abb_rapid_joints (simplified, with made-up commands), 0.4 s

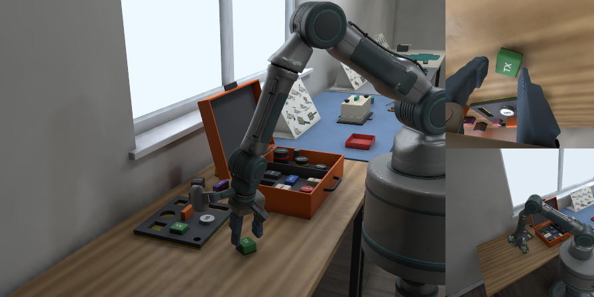R joints -53 49 108 -37 23 111, 400 386 41, 22 -10 -97, 40 91 0, 57. Torso joints 251. Base. Camera -247 1276 685, 58 -75 -32, -80 -60 -3
MoveAbsJ [-52.5,49.0,108.4,-36.8,23.2,110.5], v10, fine, tool0;
g_MoveTo 56.6;
Set_torso [251.4];
Set_base [0.0,0.0,0.0];

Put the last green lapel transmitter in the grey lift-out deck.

MoveAbsJ [-52.6,50.7,108.1,-39.2,21.9,113.0], v40, fine, tool0;
Set_base [0.0,0.2,0.0];
